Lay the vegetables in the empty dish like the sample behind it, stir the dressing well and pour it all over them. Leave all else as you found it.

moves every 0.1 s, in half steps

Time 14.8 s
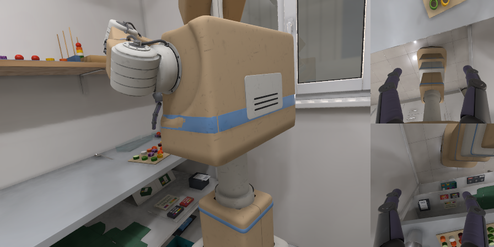C510 R561557507500600500425500434126t500426646i500574647e604453508 L476535464500600500575500567126t500575646i500426647e453453415

R501496496 L501498496
R501492496 L501494496
R501482496e494480499 L501482496e504486503
R500468498e490460499 L499466496e502470502
R498452498e492448499 L499452496e504458501
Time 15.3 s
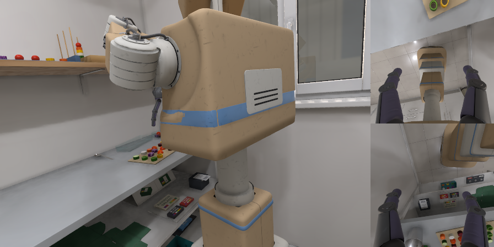C510 R561553507500600500425500434126t500426646i500574647e603449508 L476530464500600500575500567126t500575646i500426647e453450415

R499442496e497444493 L499444496e506452499
R499442496e499446494 L501444496e508452499
R500450498e498452498 L501452496e506456501
R500458498e496458501 L501458496e504462503
R500456498e496456499 L501456496e504460503
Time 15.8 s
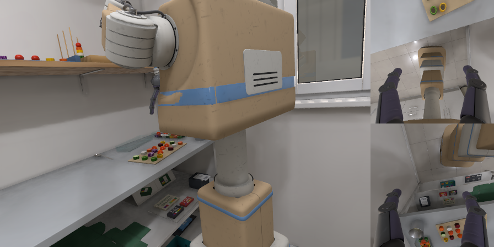C510 R561540507500600500425500434126t500426646i500574647e603436506 L477518464500600500575500567126t500575646i500426647e454438415

R501456496e496456499 L501458496e504460503
R501454494e498456500 L501456494e504458503
R501454496e496456501 L499456494e502460502
R499456496e496456501 L499456496e502460502
R498464498e491462507 L499466496e501464504
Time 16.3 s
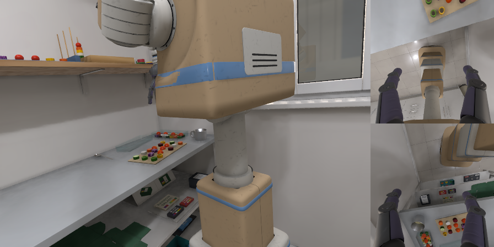C510 R561529507500600500425500434126t500426646i500574647e602424506 L476507464500600500575500567126t500575646i500426647e454427415

R501478496e491476507 L501480496e501478504
hold
R501498496
hold
hold
hold
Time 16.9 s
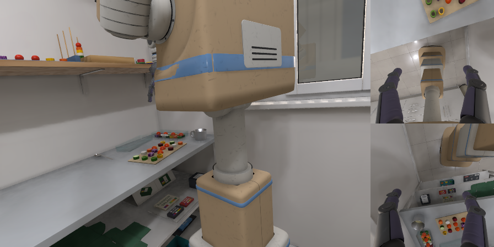C510 R561528507500600500425500434126t500426646i500574647e601421507 L477506464500600500575500567126t500575646i500426647e454424415

L501498496
L506502501503502496500
L515512506505504493500
L528522514510504489500
L539530520515506484500e480542511
L554534528519506479500e474554512
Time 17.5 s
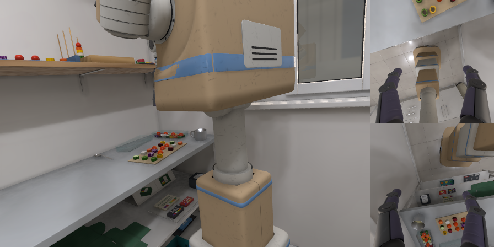C510 R561528507500600500425500434126t500426646i500574647e602421507 L482510468508600506576490564126t500575646i500426647e451429417

L564534534522502473500e470564512
L577530542527498466500e468574509
L586524549532492460500e463588505
L583510553533484456500e467598501
L578498560536472451500e468612495
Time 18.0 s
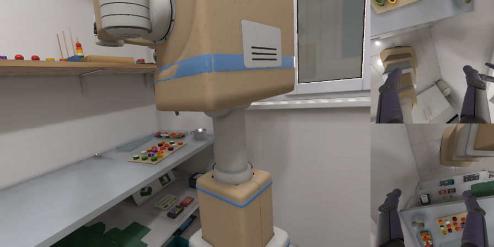C510 R561528507500600500425500434126t500426646i500574647e602420507 L503517480535589529565454560126t500575646i500426647e443449419

L561486566534460447500e472622486
L536474568533448444500e477628476
L510456568529438440500e485632465
L479434570526428435500e496632457
L437416567523420431500e511630451
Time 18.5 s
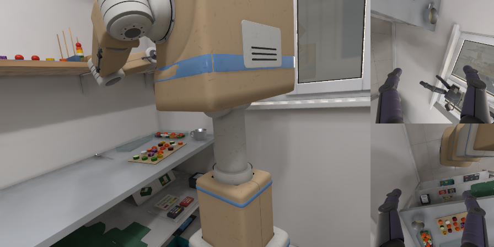C510 R561528507500600500425500434126t500426646i500574647e602420507 L510508500547554569503420560126t500575646i500426647e438480412

L384412557517412428500e523626443
L331428535509406427500e532618438
L287466506499400427500e540608433
L262520468488400429500e545598428
L256572425480402434500e548586424
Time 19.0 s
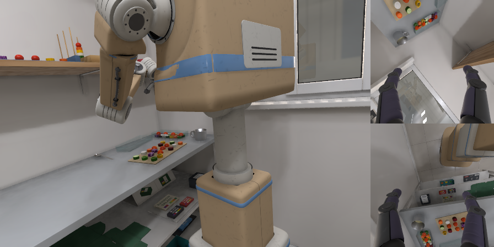C510 R561528507500600500425500434126t500426646i500574647e602421507 L465496507502535594420445522126t500575646i500426647e447508396

L269616384471404437500e548576420
L298642348465410440500e546562422
L344646329464420444500e540546425
L376648313461426448500e533536426
L413636313464434454500e527528431
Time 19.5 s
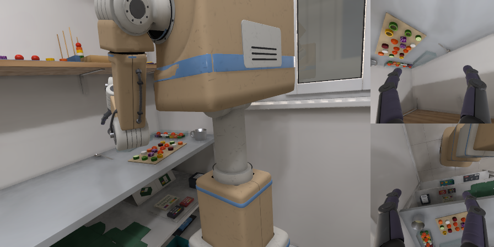C510 R561528507500600500425500434126t500426646i500574647e602421507 L417533469467569564407491463126t500575646i500426647e461524377

L444614324467444461500e520522436
L465592343471452467500e516516446
L485566374478464474500e511510457
L492546406483474481500
L497528437488482488500
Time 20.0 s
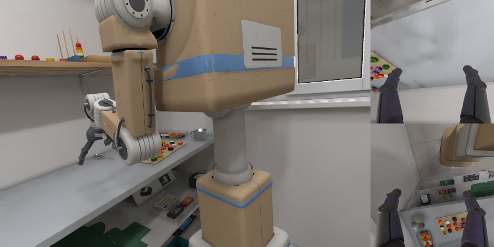C510 R561528507500600500425500434126t500426646i500574647e602421507 L409556432471589535426503432126t500575646i500426647e468529364

L498510471
hold
hold
hold
hold
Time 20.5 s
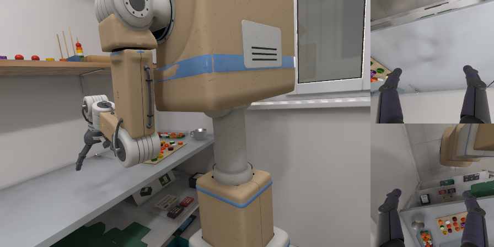C510 R561528507500600500425500434126t500426646i500574647e602421507 L409557429471591531429502430126t500575646i500426647e468529362

hold
L501496496
L501496494
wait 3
B500500499
B502499494
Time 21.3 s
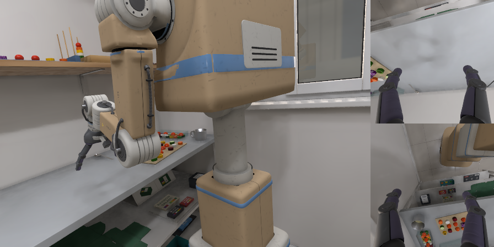C510 R561528507500600500425500434126t500426646i500574647e602421507 L409557428471591531429502430126t500575646i500426647e468529362

B505496485
B508494474
B510492464
B513489455
L500496498 B515487447
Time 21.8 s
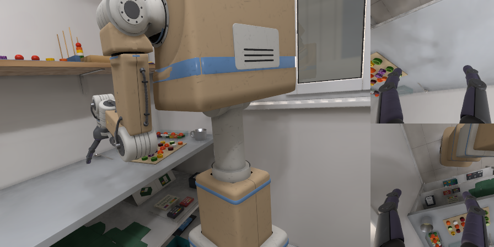C510 R572528509500600500419500442126t500426646i500574647e612421505 L413557446475591534422502437126t500575646i500426647e464529375

B517485439
B519484433
B521482426
B522481421
B523480418
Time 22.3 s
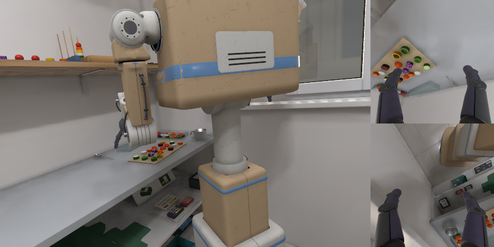C510 R599528508500600500407500463126t500426646i500574647e637421494 L429557487484591539409502458126t500575646i500426647e461529405

B524479416
B524479415
B523479416
B523480418
B523480420
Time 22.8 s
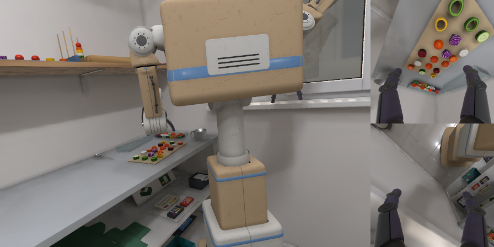C510 R631528499500600500400500493126t500426646i500574647e663421474 L462557530496591542401502488126t500575646i500426647e468529442

B521482425
B520483429
B518485437
B516486444
B514488451
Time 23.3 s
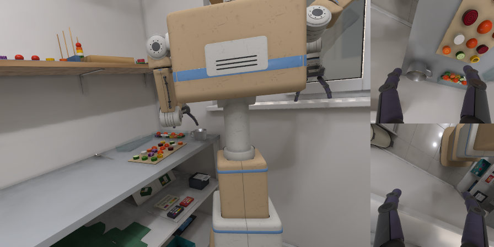C510 R653528485500600500402500517126t500426646i500574647e678421453 L497557555507591542401502512126t500575646i500426647e482529468

B512490459
B509493469
B506495479
B503498490
hold
